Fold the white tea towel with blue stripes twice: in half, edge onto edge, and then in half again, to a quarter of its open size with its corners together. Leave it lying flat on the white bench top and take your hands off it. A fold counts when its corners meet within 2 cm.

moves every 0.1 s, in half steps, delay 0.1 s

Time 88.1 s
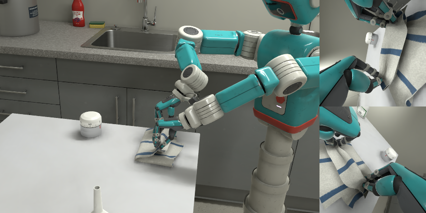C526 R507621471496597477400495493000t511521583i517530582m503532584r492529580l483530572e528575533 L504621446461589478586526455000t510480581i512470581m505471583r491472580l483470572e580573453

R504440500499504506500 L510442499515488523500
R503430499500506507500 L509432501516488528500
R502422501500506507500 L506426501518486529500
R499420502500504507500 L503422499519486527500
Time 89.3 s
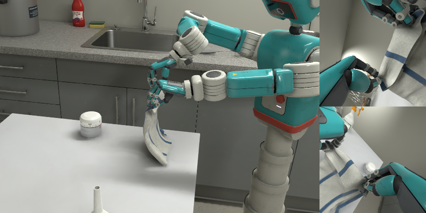C526 R501592472485596477401485501000t511521583i517530582m503532584r492529580l483530572e530562533 L498592447433573487574565483000t509480581i512470581m505471583r491472580l483470572e588571443

hold
hold
hold
R484512504503502499500 L491512504505496508500
R466528506504504500500 L478526506509492512500
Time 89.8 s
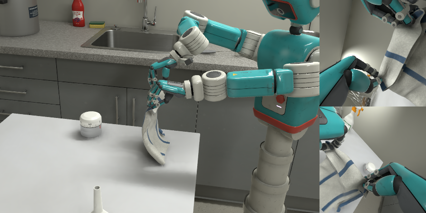C526 R501592472485596477401485501000t511521583i517530582m503532584r492529580l483530572e530562533 L498592447433573487574565483000t509480581i512470581m505471583r491472580l483470572e588571443

R456542507 L473544507505488512500
R456552507 L474554508495486509500
R471556506498500499500 L485560505484488500500
R486558504497500498500 L497562505477494491500
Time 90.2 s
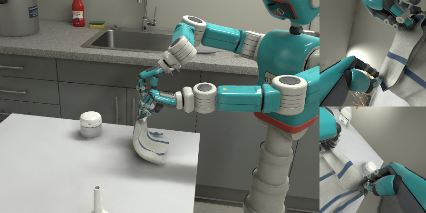C526 R491602473485597479401485502000t511521583i517530582m503532584r492529580l483530572e529569532 L491602448429568482570571490000t509480581i512470581m505471583r491472580l483470572e581588452

R502550501498500496500 L509552505478504482500
R514538499499498495500 L518540501481510473500
R520530498500498493500 L524530498485512470500
R520526498501498491500 L528528496486512469500
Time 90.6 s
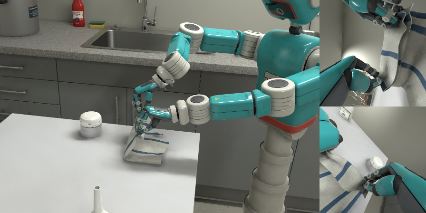C526 R491612473488597478401488501000t511521583i517530582m503532584r492529580l483530572e528573532 L491613448439574473579557477000t510480581i512470581m505471583r491472580l483470572e579585454

R523524497502496489500 L530528497487510467500
R525520496500496488500e500504493 L533524496489508468500
R523512497499496490500 L532518493493506473500
R520506498500496493500 L529514494494504478500
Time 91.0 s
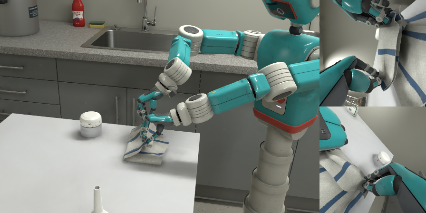C526 R495617472496597478400496499000t511521583i517530582m503532584r492529580l483530572e528573532 L496619447454584470587536467000t510480581i512470581m505471583r491472580l483470572e577576458

R517504499501496494500 L525512496495502481500
R512504500500498496500 L518508497498498487500
hold
hold
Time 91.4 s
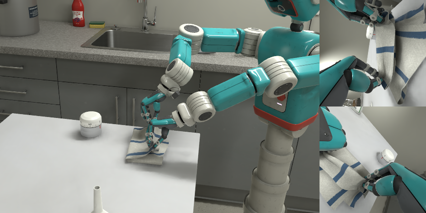C526 R497618471501597478400500497000t511521583i517530582m503532584r492529580l483530572e528573532 L499621446463588469590525465000t510480581i512470581m505471583r491472580l483470572e577576458

hold
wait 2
L510496503
hold
hold
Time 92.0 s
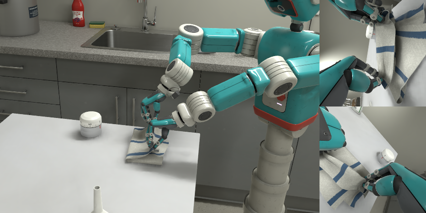C526 R497618471501597478400500497000t511521583i517530582m503532584r492529580l483530572e528573532 L499621446464588469590525466000t510480581i512470581m504471583r491472580l483470572e577575458

L509498501l499499500
L513504498497500498500t501489497i501503499m499502498r500498501l499498500
L515510498494502494500t500496499i502495501m498495500r499490502l497491501
L515506498t500505500i502485501m499484500r500482501l498482501
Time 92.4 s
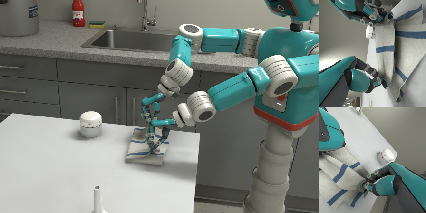C526 R497618471501597478400500497000t511521583i517530582m503532584r492529580l483530572e528573532 L500622446465588468591524465000t510479581i512469582m504470583r491470580l483470572e578575458

L513500501t499509501i501482501m499482500r500484500l499481500
L513494501i500486500r501491499l500487499
L515488502i500494500r501494499l500493498
L525476501509500501500l500496498
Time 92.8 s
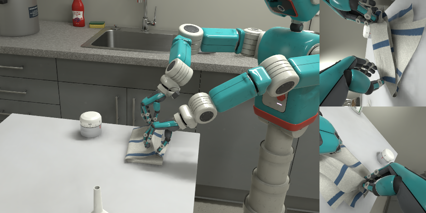C526 R497618471501597478400500497000t511521583i517530582m503532584r492529580l483530572e528573532 L501623445466588467591522464023t510486582i514452583m503454583r491454581l482454574e578574457

L532466500519500504500m500499500l500497498
L536474510526502506500
R503496499499500497500 L539488521532502505500
R500496500500498496500 L537496529534502506500
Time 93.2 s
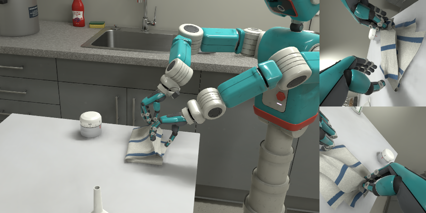C526 R497618471501597478400500497000t511521583i517530582m503532584r492529580l483530572e528573532 L507618447463591481590530467026t510487582i514451583m503451583r492450580l482449572e585567448

R500496500501498494500 L534500532534502506500
R502498501500498493500 L531504534534502506500
R502498501500498493500 L524508538534502506500
R500496500501498494500 L513516545534502506500
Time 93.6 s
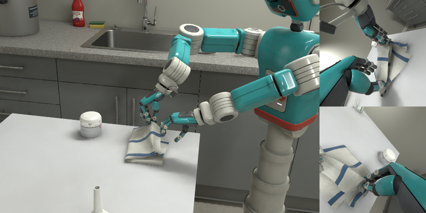C526 R497618471506597478400505496000t511521583i517530582m503532584r492529580l483530572e528573532 L513619454459591504588541475026t510487582i514451583m503451583r492450580l482449572e591571440

R500496500501498494500 L505524550534502506500
R502498501500500496500 L500524547529502506500
R501498503499500497500 L498520538521502503500
L498510522511500502500
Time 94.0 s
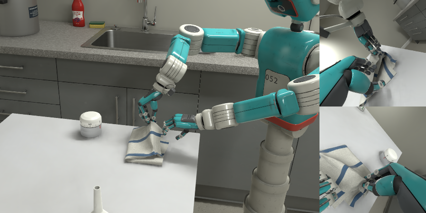C526 R496618471510597478401509495000t511521583i517530582m503532584r492529580l483530572e528573531 L513623464456586524586549484026t510487582i514451583m503451583r492450580l482449572e592582440

R503498502 L502502508504500500500
hold
hold
hold
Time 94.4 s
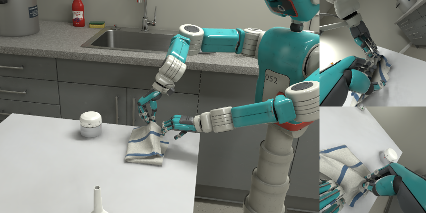C526 R496617471511597478401510495000t511521583i517530582m503532584r492529580l483530572e528573531 L513624466456585528586549485026t510487582i514451583m503451583r492450580l482449572e591584440

hold
L501498503
L498498503
hold
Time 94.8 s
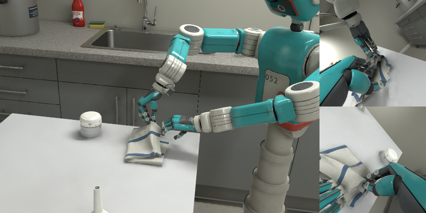C526 R496617471511597478401510495000t511521583i517530582m503532584r492529580l483530572e528573531 L512624466456585528586549485026t510487582i514451583m503451583r492450580l482449572e591584440

hold
L504498500
hold
Re499510495 L502500501t500494500i500506500m500505500r500505500l500504500
L498502503
